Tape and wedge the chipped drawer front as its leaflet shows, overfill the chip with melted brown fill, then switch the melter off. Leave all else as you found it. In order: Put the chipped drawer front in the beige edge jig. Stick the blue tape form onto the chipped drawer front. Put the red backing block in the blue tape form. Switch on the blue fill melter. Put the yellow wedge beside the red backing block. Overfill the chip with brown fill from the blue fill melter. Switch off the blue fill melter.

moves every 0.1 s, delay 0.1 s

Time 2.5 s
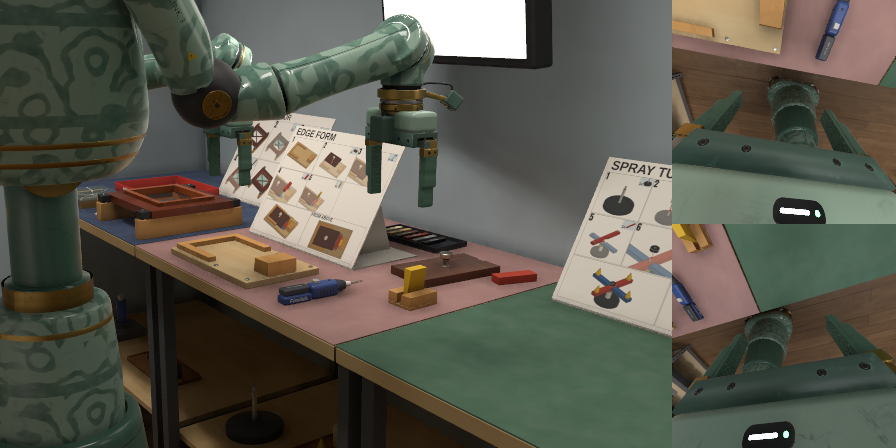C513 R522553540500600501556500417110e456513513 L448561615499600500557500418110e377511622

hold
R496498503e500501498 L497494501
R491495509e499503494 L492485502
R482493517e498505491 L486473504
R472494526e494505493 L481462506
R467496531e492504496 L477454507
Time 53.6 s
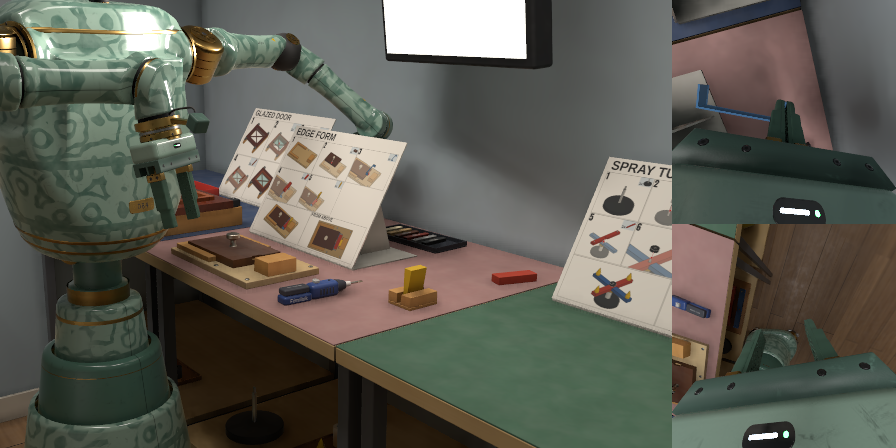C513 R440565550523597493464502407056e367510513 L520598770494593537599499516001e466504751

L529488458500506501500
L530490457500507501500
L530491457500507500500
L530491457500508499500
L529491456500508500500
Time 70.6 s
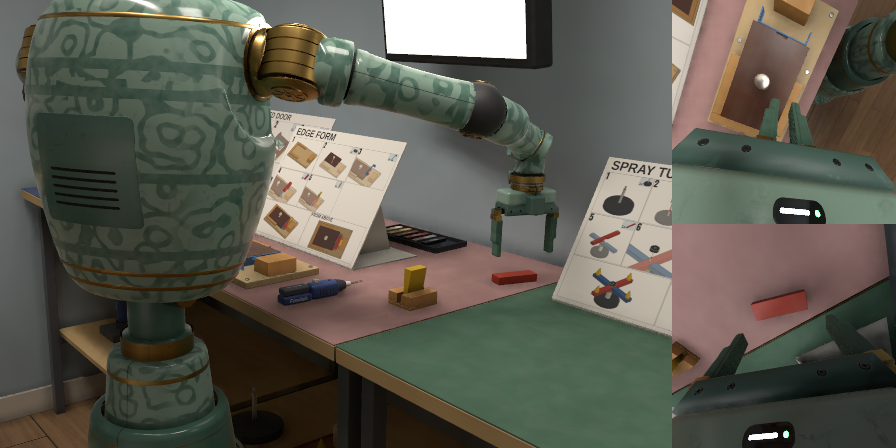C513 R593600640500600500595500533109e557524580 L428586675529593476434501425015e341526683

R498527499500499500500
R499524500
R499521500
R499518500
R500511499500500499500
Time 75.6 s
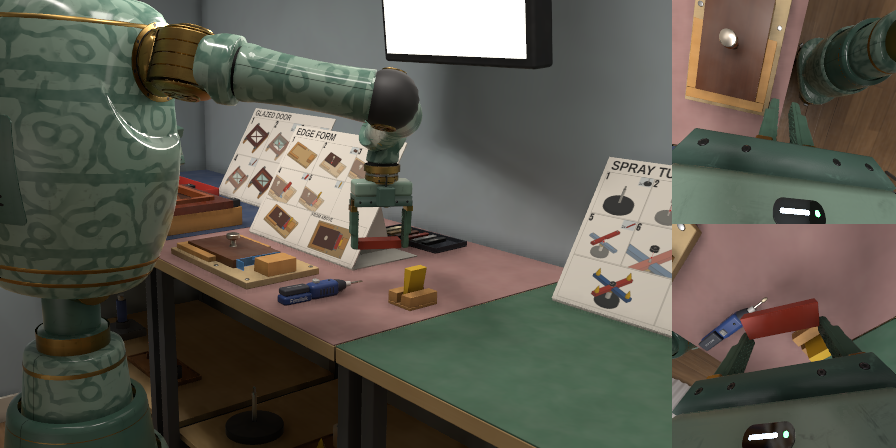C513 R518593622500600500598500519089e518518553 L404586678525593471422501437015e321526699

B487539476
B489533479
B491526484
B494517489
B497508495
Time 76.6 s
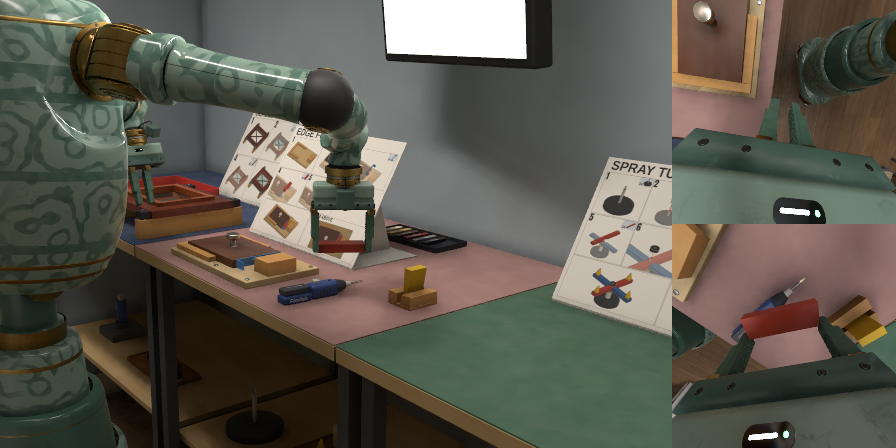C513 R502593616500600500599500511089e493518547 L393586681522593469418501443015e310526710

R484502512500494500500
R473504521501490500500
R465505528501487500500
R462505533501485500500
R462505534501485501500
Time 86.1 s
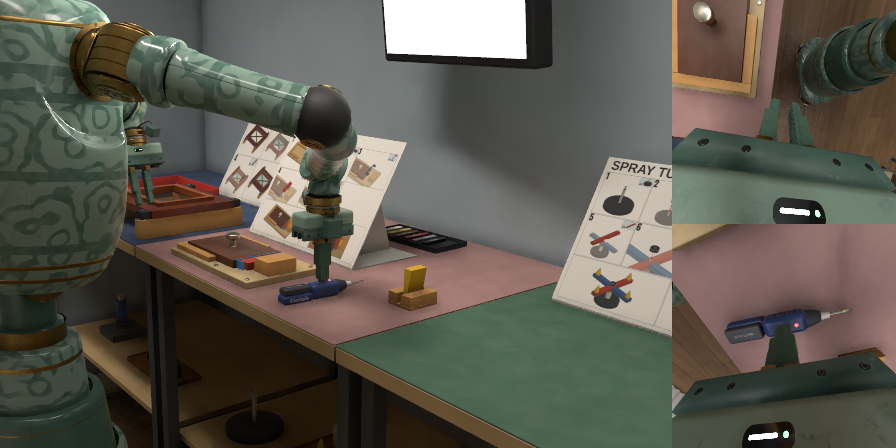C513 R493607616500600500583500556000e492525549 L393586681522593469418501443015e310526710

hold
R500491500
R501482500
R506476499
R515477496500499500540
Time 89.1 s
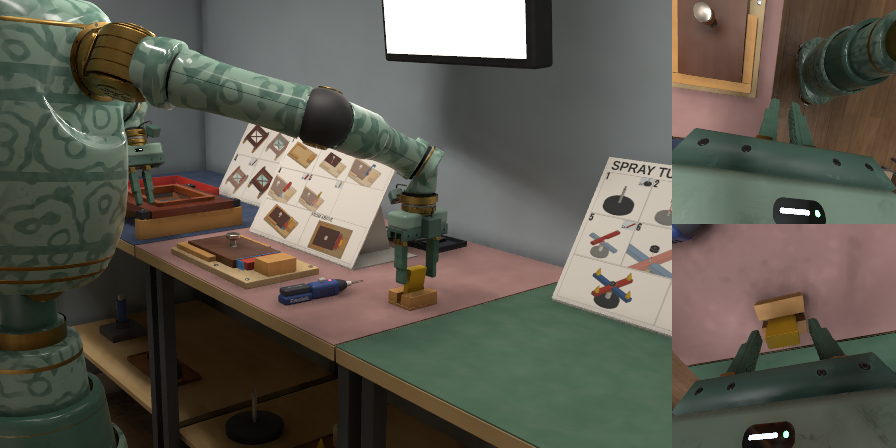C513 R537604607500600500578500563065e493525553 L393586681522593469418501443015e310526710

R499498500500501500460
R499498501500501500460
R500499500500500500460
R500499500500500500490e501496502
R499499500500500500490
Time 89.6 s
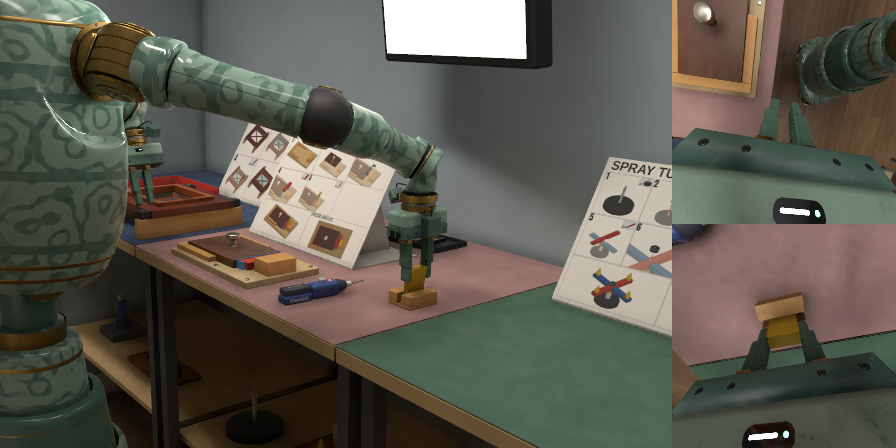C513 R536604607500600500578500562039e493525553 L393586681522593469418501443015e310526710

R499499500500500500490
hold
R500500500
hold
hold
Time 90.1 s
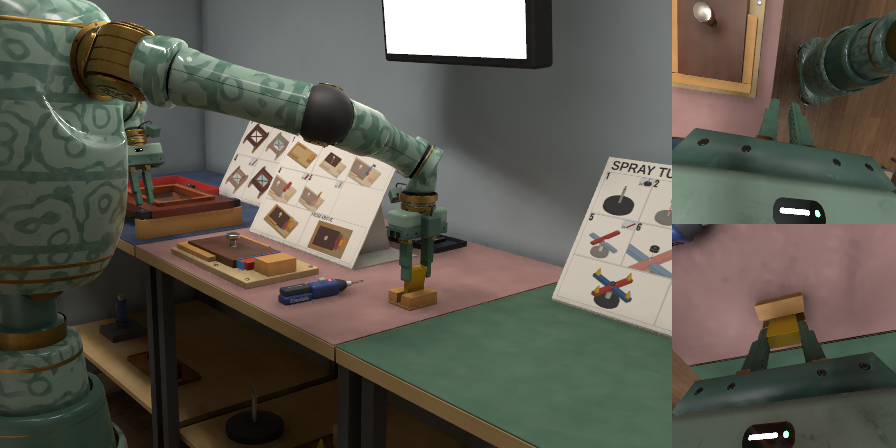C513 R536604607500600500578500562039e493524554 L393586681522593469418501443015e310526710

hold
R499488500
R498477500
R494472503
R487475507
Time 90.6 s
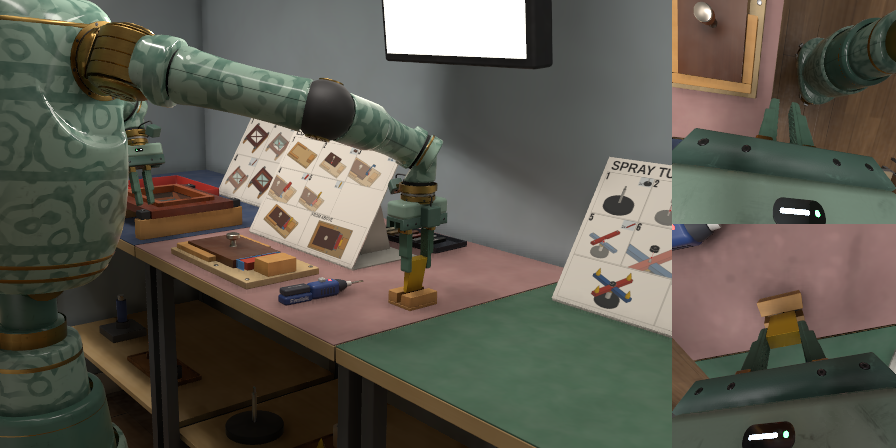C513 R536598607501600500578500562039e493522552 L393586681522593469418501443015e310526710

R472481516
R457489525499500500500
R449493530
R447494532
R448495532
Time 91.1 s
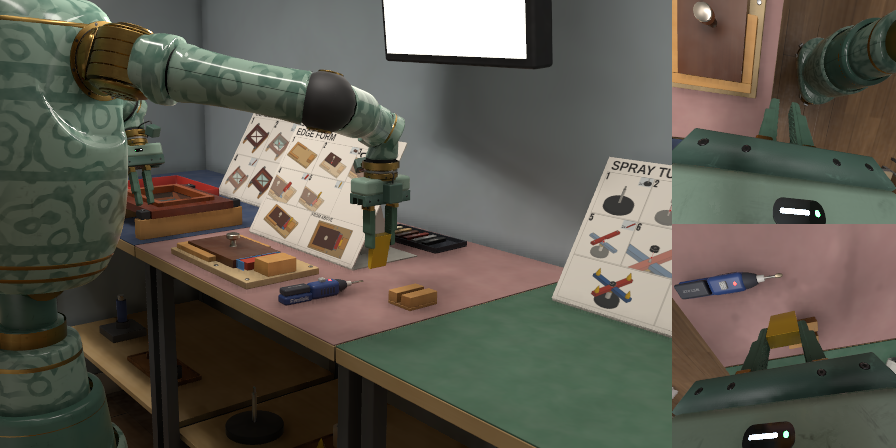C513 R517590618502600499578499562039e494519551 L393586681522593469418501443015e310526710

R448495531499500501500
R447495532e502499527
R447495532
R448495532500500500500
R448496531499500500500
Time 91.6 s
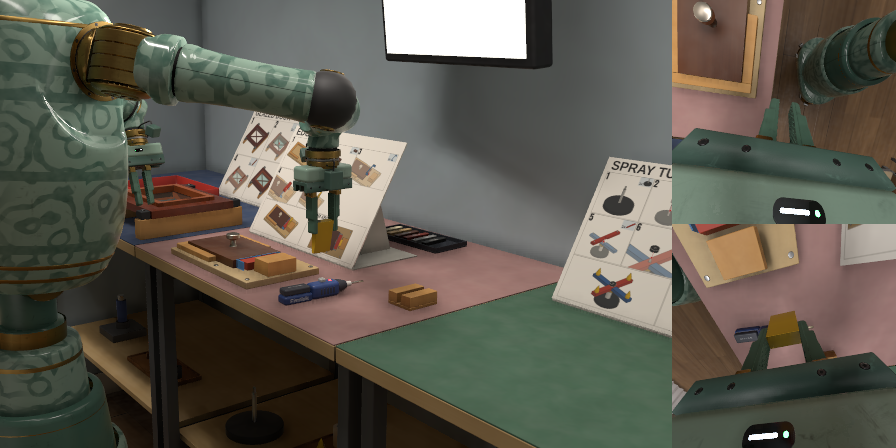C513 R490588635501600498579500562039e495519563 L393586681522593469418501443015e311526710

R448497531
R451498530500500500500
R461501524
R473503516500500500500
R486503507
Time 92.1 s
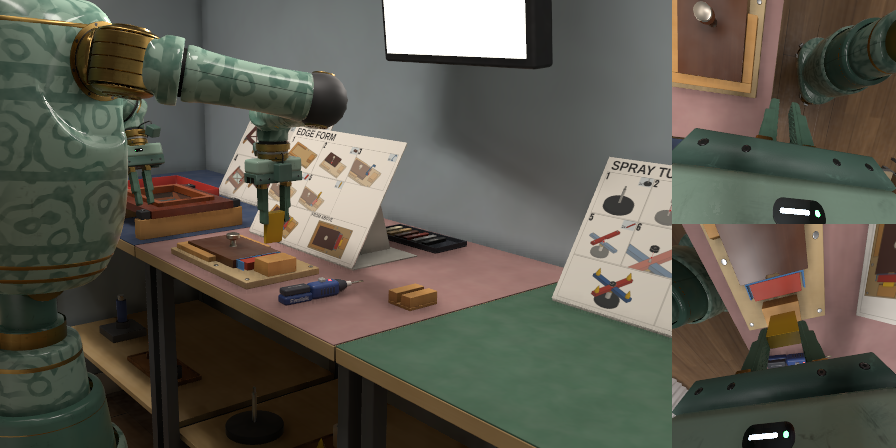C513 R466587649502600498579500562039e491521583 L393586681522593469418501443015e311526710

R495501502
hold
hold
hold
R501508500500500499500
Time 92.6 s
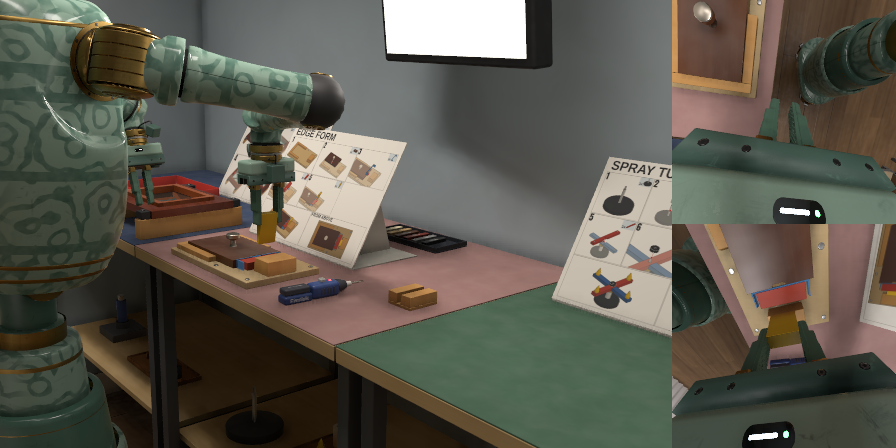C513 R463588651502600498579500562039e490522586 L393586681522593469418501443015e310526710

R501515500499500499500
R501517500499499499500
R501513499
R501510498
R501508498
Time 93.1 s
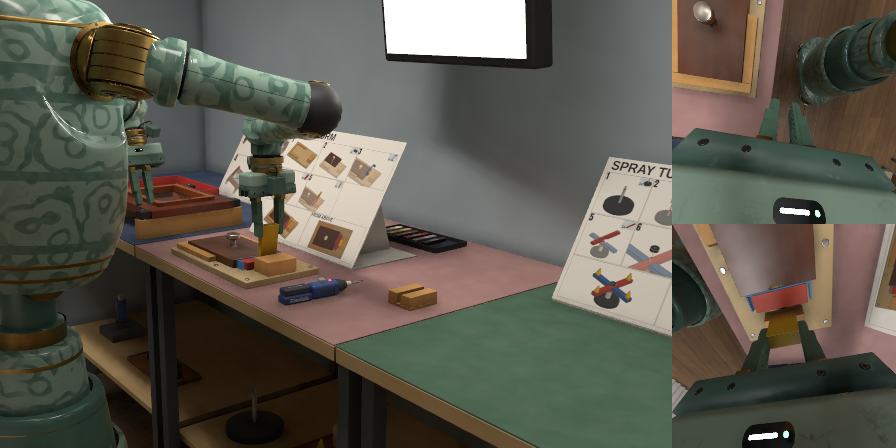C513 R464594651503600496578500562039e489525587 L393586681522593469418501443015e310526710

R500508500
R500509500
R499509500
R499508500
R500507500
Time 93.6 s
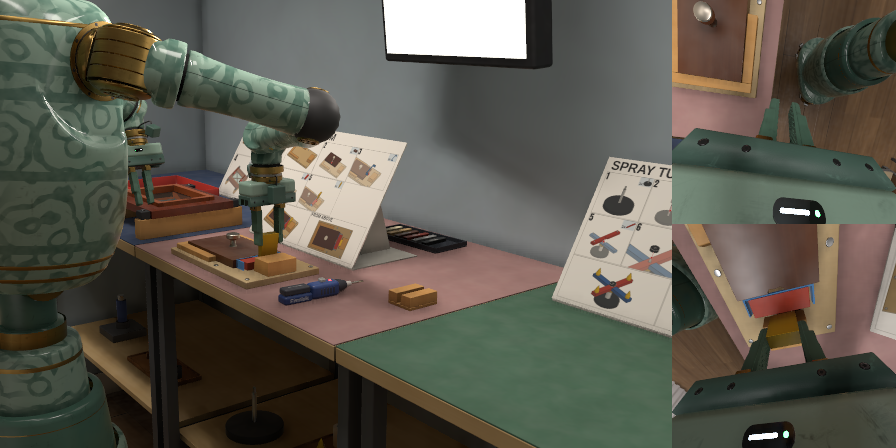C513 R464599651502600497578500562039e488528587 L393586681522593469418501443015e310526710

R500507500
R500507499
R500506499
hold
R500505499
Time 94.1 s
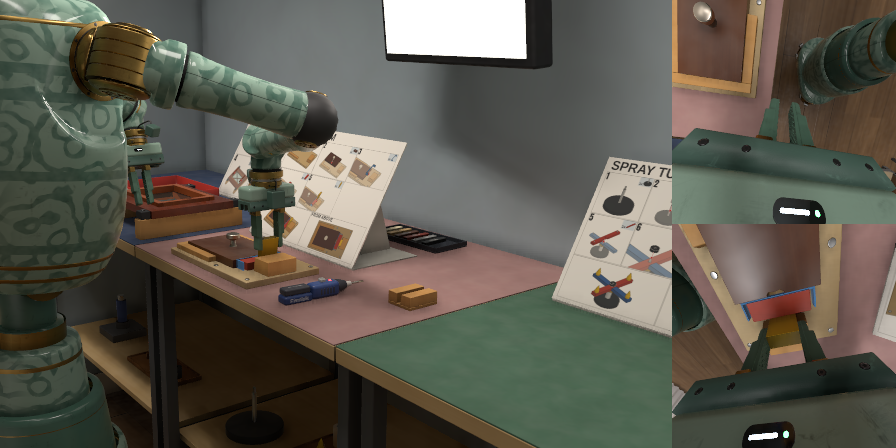C513 R464601651503600497578500562039e488529587 L393586681522593469418501443015e310526710

hold
hold
R500503499500500500521
R501500500
hold
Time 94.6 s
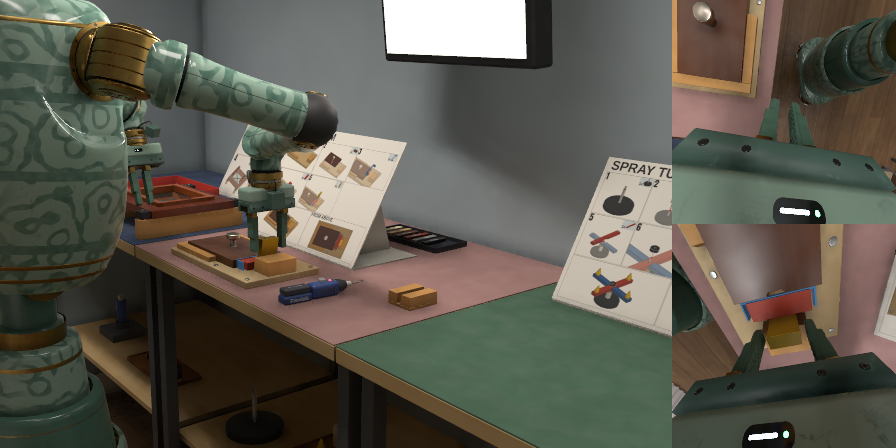C513 R464602651503600497579499562060e488530587 L393587681522593469418501443015e310526710

hold
hold
hold
hold
R499488499
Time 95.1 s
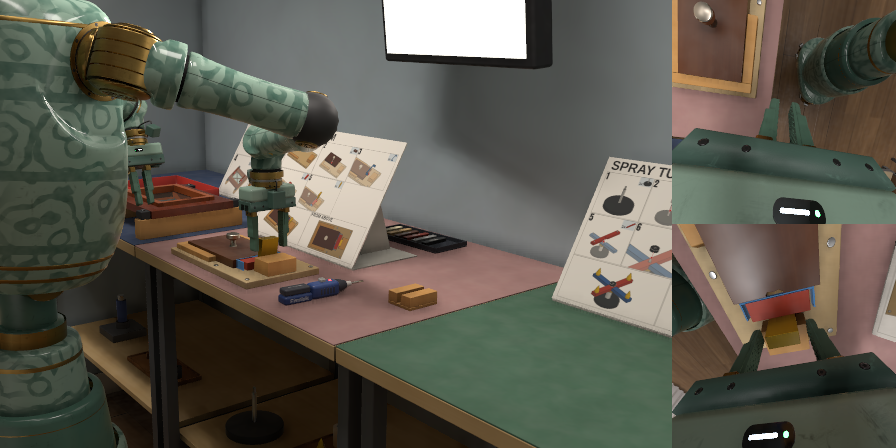C513 R464601651503600497578500562060e488529587 L393586681522593469418501443015e310526710

R499477499
R501472497501503500500
R504475492501507501500
R509486479504517503500
R514499466507527504500
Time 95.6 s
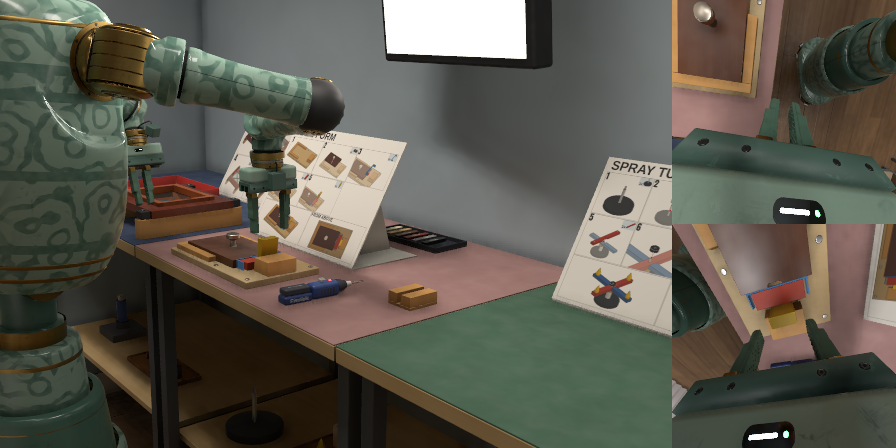C513 R465591649502600499583499556060e490524584 L393586681522593469418501443015e310526710

R516506462508532503497
R515507464509534503500
R514507468509534502500
R514506471509534500500
R514506473509533499500
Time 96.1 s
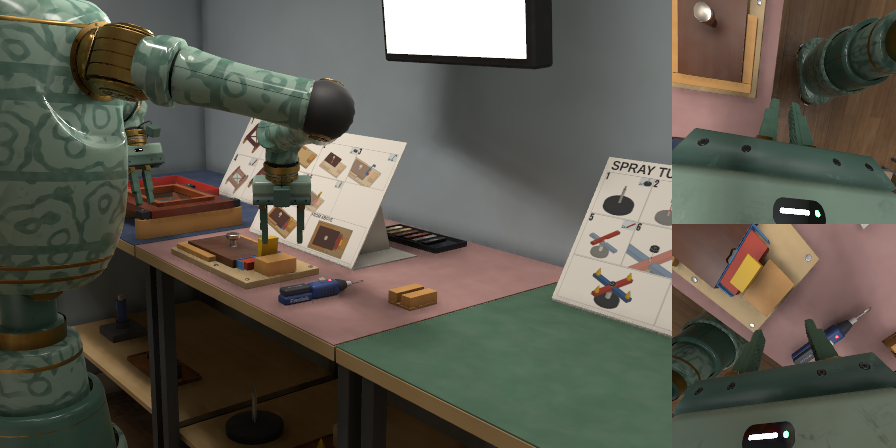C513 R473594631501599515600499500057e494523557 L393586681522593469418501443015e310526710

R514506473510533498500
R514506474509534496500
R514505476509534495500
R513505477508533495500
R512505478507532494500
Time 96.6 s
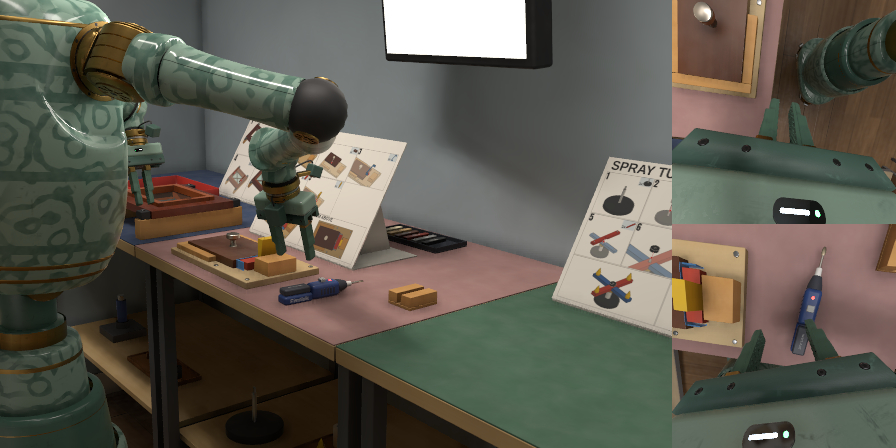C513 R480596619517595526585499447057e491521539 L393586681522593469418501443015e310526710

R510505483505527494500
R507505488504520495500
R503503494502510498500
R501501498501503499500
hold
